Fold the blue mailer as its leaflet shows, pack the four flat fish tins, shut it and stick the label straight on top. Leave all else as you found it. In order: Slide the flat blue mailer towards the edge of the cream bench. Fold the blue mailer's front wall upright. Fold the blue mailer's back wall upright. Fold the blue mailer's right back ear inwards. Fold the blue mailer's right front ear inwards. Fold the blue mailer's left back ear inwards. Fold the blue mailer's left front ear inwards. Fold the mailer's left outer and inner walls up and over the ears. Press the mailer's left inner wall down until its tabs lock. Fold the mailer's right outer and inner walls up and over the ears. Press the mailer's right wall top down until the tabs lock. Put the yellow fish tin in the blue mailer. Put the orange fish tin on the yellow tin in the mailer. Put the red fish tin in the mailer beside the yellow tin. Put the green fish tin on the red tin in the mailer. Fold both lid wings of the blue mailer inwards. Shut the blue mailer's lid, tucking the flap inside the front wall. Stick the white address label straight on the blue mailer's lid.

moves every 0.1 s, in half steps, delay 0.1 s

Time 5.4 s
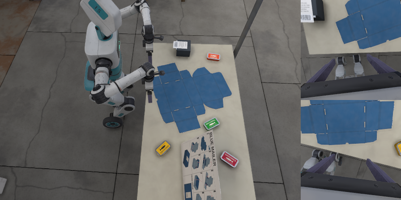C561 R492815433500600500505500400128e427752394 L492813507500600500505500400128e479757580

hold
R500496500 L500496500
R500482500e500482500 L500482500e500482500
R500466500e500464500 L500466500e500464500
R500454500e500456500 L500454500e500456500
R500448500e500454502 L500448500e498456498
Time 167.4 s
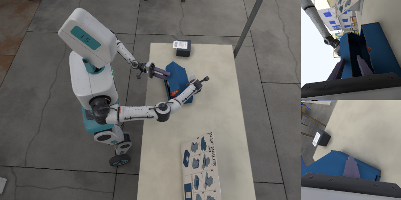C561 R565831462504580560531556423000e510761371 L527816465590505458493600499050e416791547

L496516502494500538500
L494516500494500538506
L492514500494500536500
L492514500496500536506
L492516502496500534500
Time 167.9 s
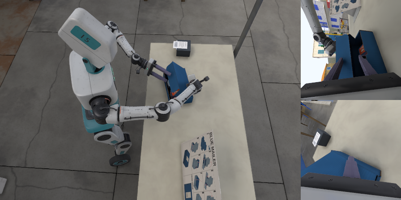C561 R565831463504580560531556423000e510761371 L524819465584532456461592493070e424776552

L492518502496498530500
L492522500496498524500
L492528502498500518500
L492532502498500514500
L494532500500498512500
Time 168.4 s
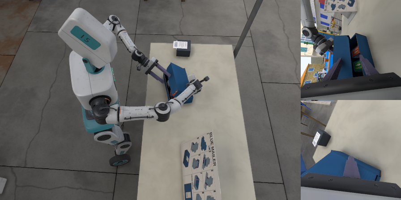C561 R565831462504580560531556423000e510761371 L521823464576547454443582490070e427769553

L494530500500498510500
L492530500500500506500
L492530498
L494528498e504508496
L494528498e502510496
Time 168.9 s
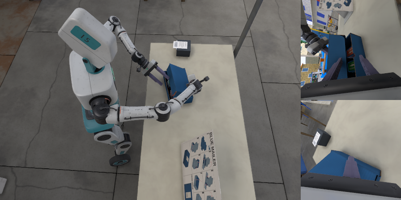C561 R565831462504580560531556423000e510761371 L519830464574550455440579489070e427772552

L494526500
L494524500
L496522500
L498516500
hold
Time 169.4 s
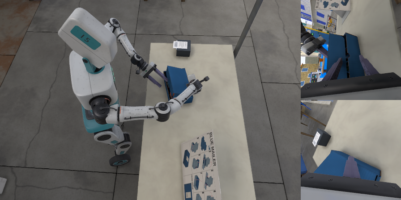C561 R565831462504580560531556423000e510760371 L517835464574550455440579489070e426775551

hold
hold
R478470518 L502504500
R456442533
R436440521
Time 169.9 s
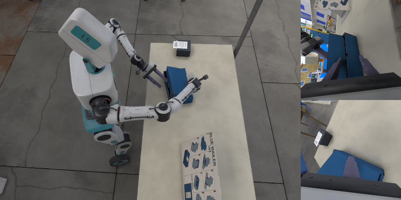C561 R560825466504580560531556423000e511756369 L517836463574550455440579489070e426776551

R422456499e501442448
R414464485
R412468485
R426484487 L498502500
R446502489 L494502500
